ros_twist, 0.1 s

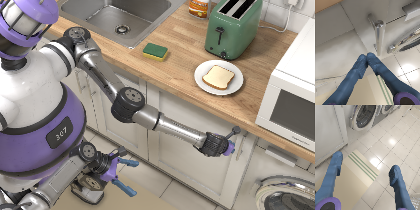R 463 30 854, 63 39 -67, 53 -85 0, 100. L 662 400 777, 13 67 -73, 98 -18 1, 0. Camera 885 -450 1985, -36 54 -76, 83 56 0

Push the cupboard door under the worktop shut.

right_twist: {linear: {x: -0.004, y: 0.003, z: -0.004}, angular: {x: 0.00, y: 0.00, z: 0.00}}
right_gripper: {position: 0.100}
left_twist: {linear: {x: 0.002, y: -0.133, z: 0.005}, angular: {x: -0.26, y: 0.03, z: -0.04}}
left_gripper: {position: 0.040}
